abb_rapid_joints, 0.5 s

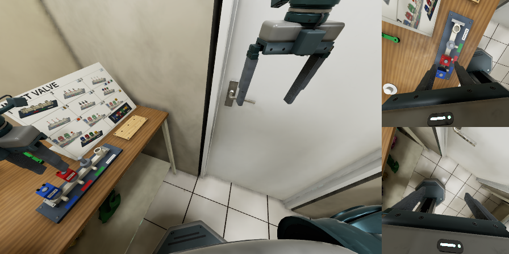R joints -12 137 40 125 -42 79 -121, 391 -267 316, 0 0 -100, -12 -99 0, 128. L joints 122 77 -109 134 -76 94 -127, 395 388 131, 0 -1 -100, -6 -100 1, 58. Torso joints 636. Base. Camera 133 -13 513, 69 -12 -72, -18 -98 0
T_ROB_R: MoveAbsJ [-12.3,136.7,39.8,124.9,-41.9,79.0,-121.0], vmax, fine, tool0;
T_ROB_R: g_MoveTo 128.0;
T_ROB_L: MoveAbsJ [121.8,77.3,-108.6,134.4,-76.3,93.9,-126.9], vmax, fine, tool0;
T_ROB_L: g_MoveTo 57.8;
Set_torso [636.3];
Set_base [0.0,0.0,0.0];

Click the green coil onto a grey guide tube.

T_ROB_L: MoveAbsJ [123.0,77.2,-109.3,134.6,-76.0,94.3,-147.7], vmax, fine, tool0;
Set_base [-0.1,0.0,0.0];
